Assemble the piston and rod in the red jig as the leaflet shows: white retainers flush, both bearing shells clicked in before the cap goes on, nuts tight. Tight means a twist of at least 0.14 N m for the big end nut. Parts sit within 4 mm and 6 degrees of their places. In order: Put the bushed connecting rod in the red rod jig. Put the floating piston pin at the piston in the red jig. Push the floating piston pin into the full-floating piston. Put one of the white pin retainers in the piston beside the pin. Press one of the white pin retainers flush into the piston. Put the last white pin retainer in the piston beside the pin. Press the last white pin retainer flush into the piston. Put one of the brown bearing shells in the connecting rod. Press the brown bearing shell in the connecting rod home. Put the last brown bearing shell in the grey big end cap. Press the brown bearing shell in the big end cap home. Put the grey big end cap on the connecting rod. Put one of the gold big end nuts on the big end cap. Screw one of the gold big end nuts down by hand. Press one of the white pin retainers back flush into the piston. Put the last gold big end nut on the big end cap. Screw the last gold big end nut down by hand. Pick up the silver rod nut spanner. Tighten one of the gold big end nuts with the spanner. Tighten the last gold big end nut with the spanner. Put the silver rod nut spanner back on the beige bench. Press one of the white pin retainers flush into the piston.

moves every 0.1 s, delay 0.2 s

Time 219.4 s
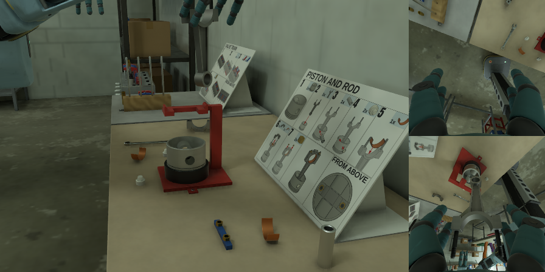C519 R503501445462587532437500423102t519441631i519559631m481551633r481448632e481480369 L405498564500600500556500417111t519566631i519434631m481434631r481566631e335475560

R495509498500506500500
R493521498500513500500
R488539496500522500500
R484552495501530500500
R480562494501535501500
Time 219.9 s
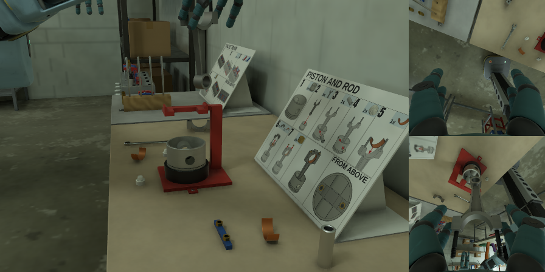C519 R502505445464587534431500428102t519441631i519559631m481551633r481448632e479483365 L405498564500600500556500417111t519566631i519434631m481434631r481566631e335475560

R478565496501537501500
R478559503501533501500
R479549512501528501500
R482534522501518500500
R485520529501510500500
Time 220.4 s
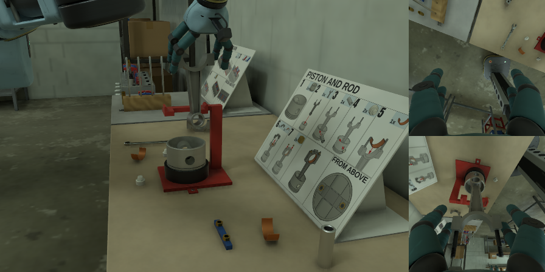C519 R496526444481587545408500461102t519441631i519559631m481551633r481448632e471492352 L405498563500600500556500417111t519566631i519434631m481434631r481566631e335475560

R488510534
R489505534
R491502530e518491523
R492501524e514490519
R495499515e509493513
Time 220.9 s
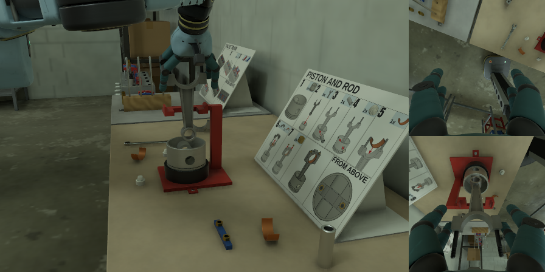C519 R491536454488587548403500476102t519441631i519559631m481551633r481448632e474492355 L405498563500600500556500417111t519566631i519434631m481434631r481566631e335475560

hold
hold
R499498500
hold
hold
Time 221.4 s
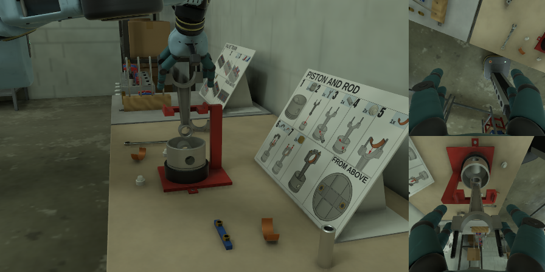C519 R489536461488587548403500476102t519441631i519559631m481551633r481448632e477490360 L405498563500600500556500417111t519566631i519434631m481434631r481566631e335475560

hold
hold
R500498499
hold
hold
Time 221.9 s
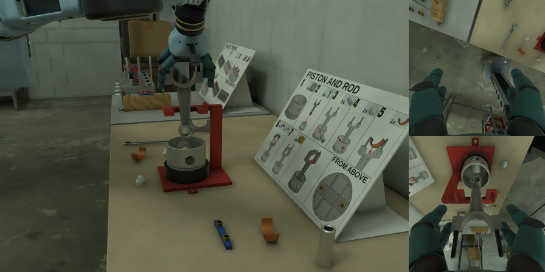C519 R489536461488587549403500476102t519441631i519559631m481551633r481448632e477490360 L405498563500600500556500417111t519566631i519434631m481434631r481566631e335475560

hold
hold
R499499499
R499501499
R499503499501501500500
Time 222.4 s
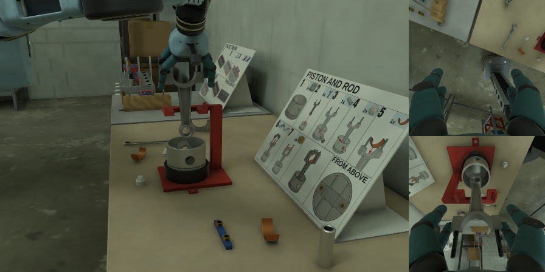C519 R489536461488587549403500476102t519441631i519559631m481551633r481448632e477490360 L405498563500600500556500417111t519566631i519434631m481434631r481566631e335475560

R499506499502501501500
R499507499503500501500
R499509499503500501500
R499509499503500501500
R499508499
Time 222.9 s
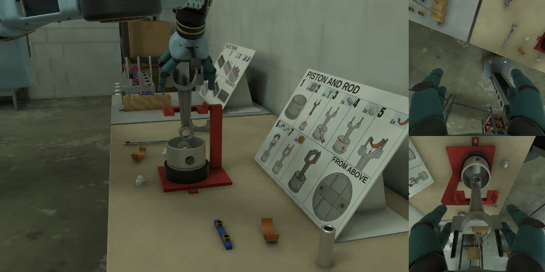C519 R489538461488586550403500476102t519441631i519559631m481551633r481448632e477491359 L405498563500600500556500417111t519566631i519434631m481434631r481566631e335475560

R500506499502500501500
R500504499
hold
R499500499501500500500
hold
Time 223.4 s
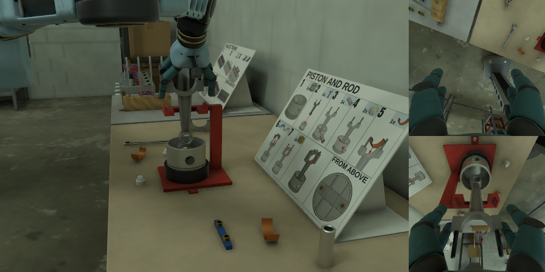C519 R490542461486584552403499476102t519441631i519559631m481551633r481448632e476492359 L405498563500600500556500417111t519566631i519434631m481434631r481566631e335475560

hold
hold
hold
R499499500
R499501500
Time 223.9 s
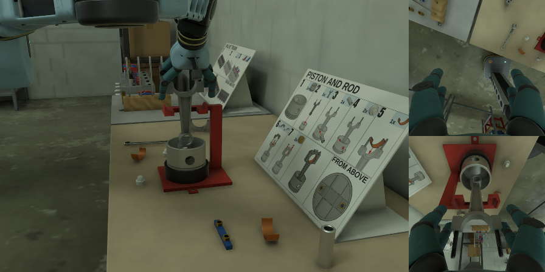C519 R490542461486584552403499476102t519441631i519559631m481551633r481448632e476492359 L405498563500600500556500417111t519566631i519434631m481434631r481566631e335475560

R499503500
R499505500
R498505500
R498506500
R498506500
R499506499
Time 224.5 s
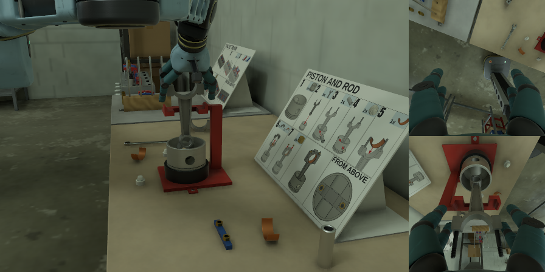C519 R490544462486584552403499476102t519441631i519559631m481551633r481448632e477492359 L405498563500600500556500417111t519566631i519434631m481434631r481566631e335475560

R499506499
R499506499
R499506499
R499506499
R499506498
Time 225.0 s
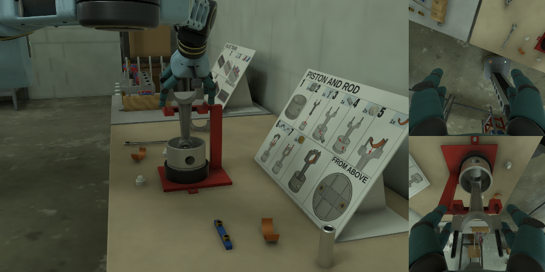C519 R489547462486584552403499476102t519441631i519559631m481551633r481448632e477493359 L405498563500600500556500417111t519566631i519434631m481434631r481566631e335475560

R499506498
R499505498
R499505499
R499506499
R499506499
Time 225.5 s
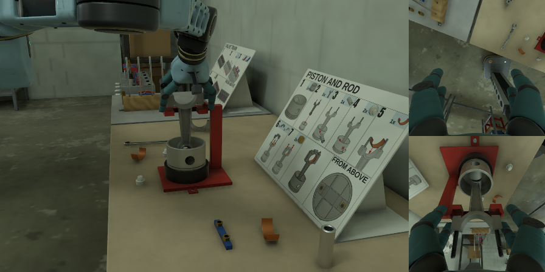C519 R490550461486584552403499476102t519441631i519559631m481551633r481448632e477494359 L405498563500600500556500417111t519566631i519434631m481434631r481566631e335475560

R498505499
R498504499
hold
R499498499
hold
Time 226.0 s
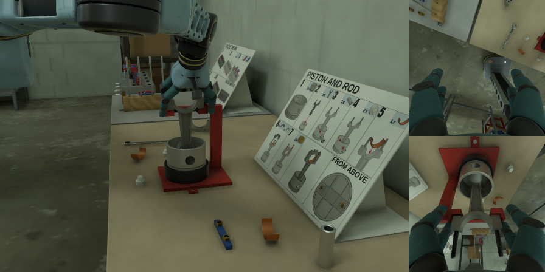C519 R490553461486584552403499476102t519441631i519559631m481551633r481448632e477494359 L405498563500600500556500417111t519566631i519434631m481434631r481566631e335475560

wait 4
Rm500485501r500516501
Rm500501502r500499502
Rm500497503r500504503
Rm500494504r500508504
Rm500494503r500507504
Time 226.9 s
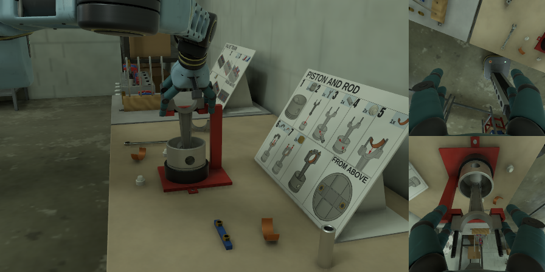C519 R490552461486584552403499476102t519441631i519559631m481552633r481446633e477494359 L405498563500600500556500417111t519566631i519434631m481434631r481566631e335475560

Rm500497502r500505503
Rm500503500r500499501
hold
R498502500m500516495r500485494
R498501499m500522492r500480492
R499502500r500478491
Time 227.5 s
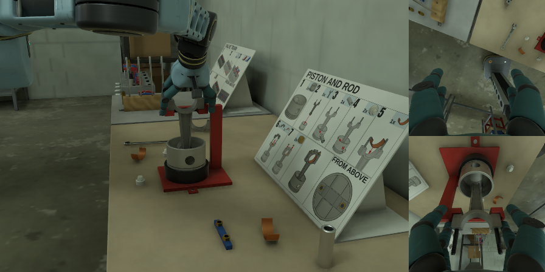C519 R490552461487584553403499476102t519441631i519559631m481553635r481445636e477494359 L405498563500600500556500417111t519566631i519434631m481434631r481566631e335475560

Rm500506497r500489495
Rm500497501r500502500
R499499499m500494502r500507503
Rr500508503
R499499498t500506500i500494500m500492501r500511502
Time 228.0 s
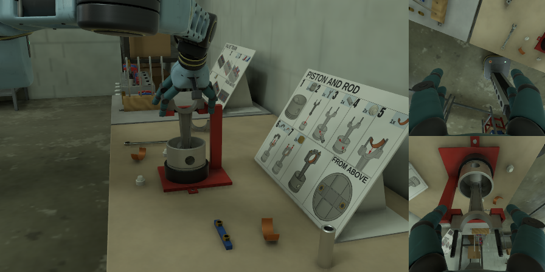C519 R490553462486584552403499476102t519441631i519559631m481570630r481426628e477494359 L405498563500600500556500417111t519566631i519434631m481434631r481566631e335475560

R500496494t500512500i500488500m500487500r500515501
R502491486m500488500
R506483468t500511500i500489500m500489500r500511500
R510476452t500511500i500489500m500489500r500511500
R512474445t500512500i500489500m500488500r500511500
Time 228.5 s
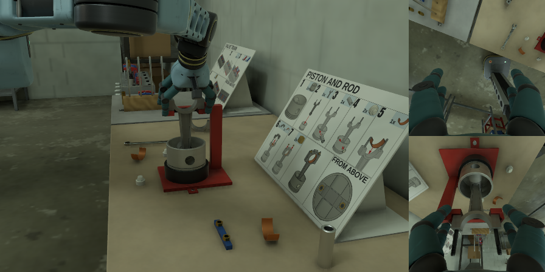C519 R490551459486584552403499476081t519452631i519549631m481556631r481444631e475495356 L405498564500600500556500417111t519566631i519434631m481434631r481566631e335475560

R510477448t500511500i500489500m500489500r500511500
R507484464t500510500i500489500m500489500r500511500
Rt500505500i500495500m500489500r500511500
Rt500504500i500495500m500489500r500511500
Rt500505499i500494499m500495499r500505499
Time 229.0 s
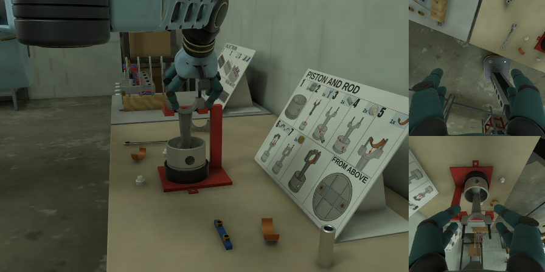C519 R494543442487584553403499477053t519466631i519536631m481542631r481458631e465496346 L404498563500600500556500417111t519566631i519434631m481434631r481566631e335475560

Rt500517495i500474493m500478495r500522495
Rt500504499i500493499m500493499r500507499
Rt500496501i500504501m500499501r500501501 B500499500
Rr500494502 B497491500
Rm500505501 B492477499
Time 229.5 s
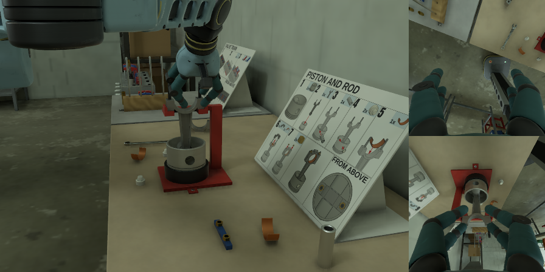C519 R494543441486584552403499476022t519480629i519518628m481523629r481476629e464497345 L405498563500600500556500417111t519566631i519434631m481434631r481566631e335475560

R500500496 B487465499
B486463499
B490471499
hold
hold
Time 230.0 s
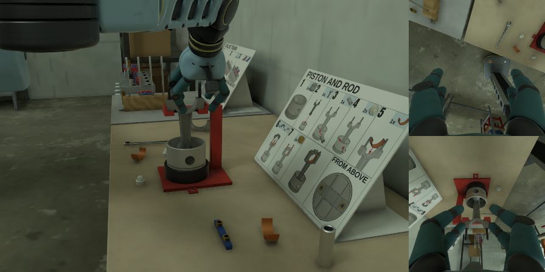C519 R498543428486584553403499476043t519470631i519530631m481529631r481471631e466497333 L408498551500600500556500417111t519566631i519434631m481434631r481566631e339475548

hold
hold
hold
hold
hold
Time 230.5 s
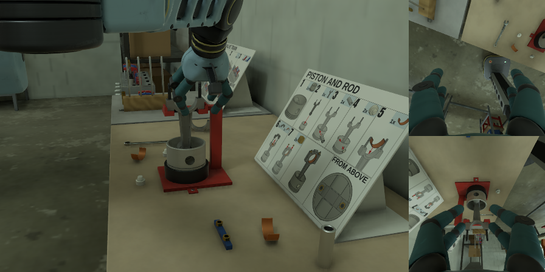C519 R498542427487584552403499476043t519470631i519530631m481530631r481471631e468497330 L408499550500600499556499417111t519566631i519434631m481434631r481566631e340476545

hold
hold
hold
hold
hold
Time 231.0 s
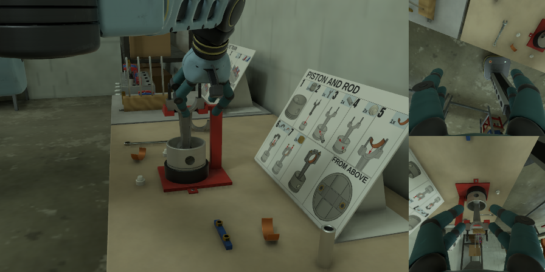C519 R499543425486584553403499477043t519470631i519530631m481530631r481471631e467497329 L409498548500600500555500417111t519566631i519434631m481434631r481566631e340475545

hold
hold
R508504493492497498500
R519509485484494495500
R535516473471489491500
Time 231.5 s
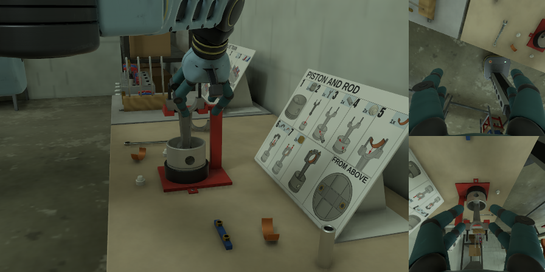C519 R499543424487584552403499477043t519470631i519530631m481530631r481471631e468497330 L409498548500600500555500417111t519566631i519434631m481434631r481566631e340475545

R547523463461485487500
R555527457455483483500
R559529454452482479500
R559529453452482476500e529495538
R559529452452482473500e524498534
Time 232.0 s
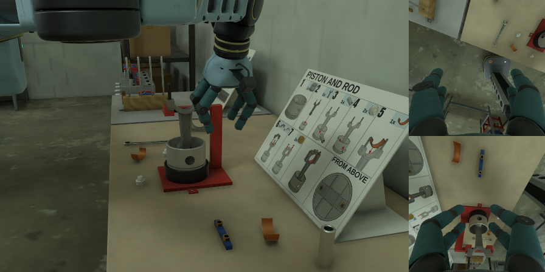C519 R511550414492598519407499463044t519470631i519530631m481530631r481471631e476494338 L409498548500600500555500417111t519566631i519434631m481434631r481566631e340475545

R559529451453481471500e519500529
R558531451455481469500e516506526
R552533456461483471500e514510524
R543536464468485474500
R529538476479489481500
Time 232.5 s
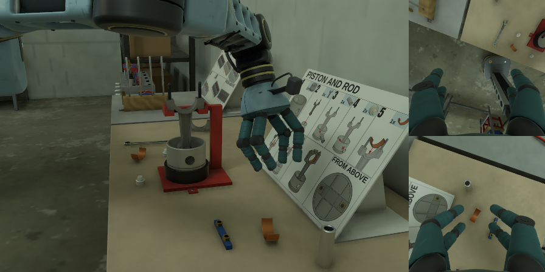C519 R535562395527588462419499442044t519470631i519530631m481530631r481470631e485494350 L409498548500600500555500417111t519566631i519434631m481434631r481566631e340475545

R516539486488493488500
R506534493
R501527497
R499517499
hold
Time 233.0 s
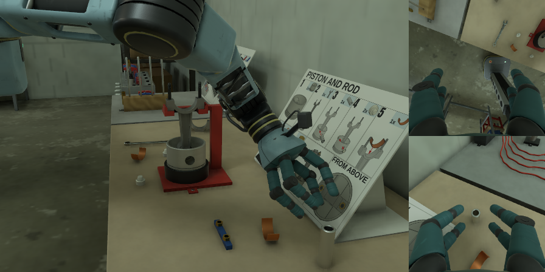C519 R548575385551565444427499432044t519470631i519530631m481530631r481470631e489499358 L409498548500600500555500417111t519566631i519434631m481434631r481566631e340475545

hold
hold
hold
R503505497t500504500i500495500m500496500r500504500
R507510493t500510498i500485497m500486497r500515497
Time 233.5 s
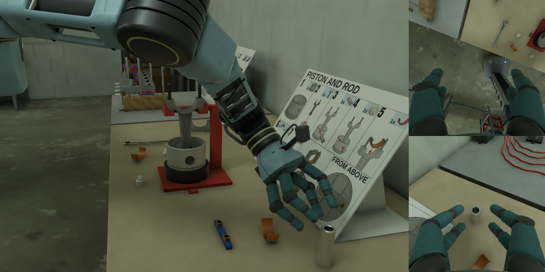C519 R548580385553564444427500431044t519470631i519530631m481530631r481470631e489501359 L409498548500600500555500417111t519566631i519434631m481434631r481566631e340475545

R511516489t500504500i500496500m500496500r500504500
R513519487t500513497i500481494m500481495r500519494
R513519487500499499500t500497501i500504501m500504501r500496501
R511518488r500495501
R508514491
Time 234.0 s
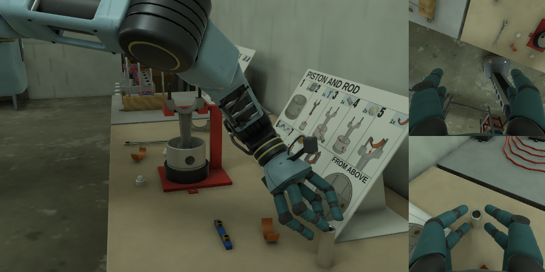C519 R552586381552564444427500431019t519481630i519516629m481516629r481484629e490503361 L409498548500600500555500417111t519566631i519434631m481434631r481566631e340475545

R505510493
hold
hold
hold
R499500499
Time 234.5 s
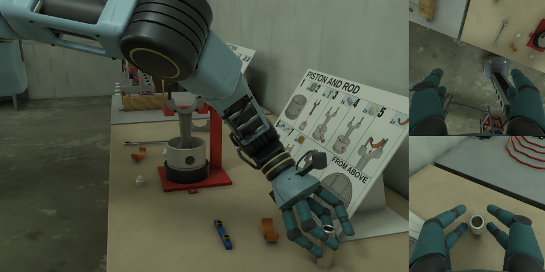C519 R555589379553564445428500431035t519474631i519525631m481525631r481475631e490505362 L409498548500600500555500417111t519566631i519434631m481434631r481566631e340475545

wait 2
Rm500491502r500510501
Rm500484498r500516497
Rm500484497r500517497
Rm500482495r500518495
Rm500480492r500520492
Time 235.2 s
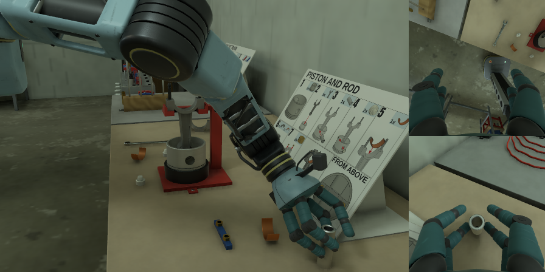C519 R555590379553564445428500431035t519474631i519525631m481518631r481482631e490505362 L409498548500600500555500417111t519566631i519434631m481434631r481566631e340475545

hold
hold
hold
hold
R499492500
R498484501501501501500
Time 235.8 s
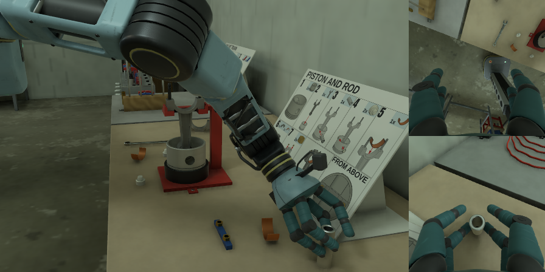C519 R555590379553564445428500431035t519474631i519525631m481518632r481484631e490505362 L409498548500600500555500417111t519566631i519434631m481434631r481566631e340475545

R492473507505502504500
R484465516510504509500
R472465527517507515500
R462469537523510519500e494482484
R455474543528512522500e495485487
